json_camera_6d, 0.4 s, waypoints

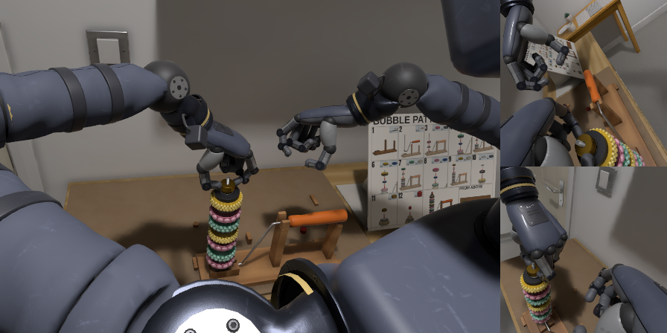R 85 -6 687, -40 89 22, -75 -45 48, 18, tips 17 23 107, 17 70 108, 6 43 74, -10 41 65, -21 39 60. L -43 38 668, -11 81 58, -91 14 -38, 10, tips 19 -29 107, 18 -64 108, 7 -44 63, -10 -42 56, -22 -42 51. Base. Camera 670, 11 -81 -58
{"right": {"position": [0.085, -0.006, 0.687], "rotation": [-0.529, -0.022, -0.848, -0.751, -0.453, 0.480], "gripper": 0.018, "thumb": [0.017, 0.023, 0.107], "index": [0.017, 0.070, 0.108], "middle": [0.006, 0.043, 0.074], "ring": [-0.010, 0.041, 0.065], "little": [-0.021, 0.039, 0.060]}, "left": {"position": [-0.043, 0.038, 0.668], "rotation": [0.387, 0.575, -0.721, -0.915, 0.142, -0.378], "gripper": 0.010, "thumb": [0.019, -0.029, 0.107], "index": [0.018, -0.064, 0.108], "middle": [0.007, -0.044, 0.063], "ring": [-0.010, -0.042, 0.056], "little": [-0.022, -0.042, 0.051]}, "base": [0.000, 0.000, 0.000]}

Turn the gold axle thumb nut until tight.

{"right": {"position": [0.085, -0.006, 0.687], "rotation": [-0.529, -0.023, -0.848, -0.751, -0.453, 0.480], "gripper": 0.018, "thumb": [0.017, 0.023, 0.107], "index": [0.017, 0.070, 0.108], "middle": [0.006, 0.043, 0.074], "ring": [-0.010, 0.041, 0.065], "little": [-0.021, 0.039, 0.060]}, "left": {"position": [-0.041, 0.040, 0.668], "rotation": [-0.419, 0.485, -0.767, -0.901, -0.329, 0.284], "gripper": 0.000, "thumb": [0.019, -0.040, 0.101], "index": [0.020, -0.051, 0.102], "middle": [0.007, -0.045, 0.063], "ring": [-0.011, -0.042, 0.057], "little": [-0.021, -0.041, 0.051]}, "base": [0.000, 0.000, 0.000]}
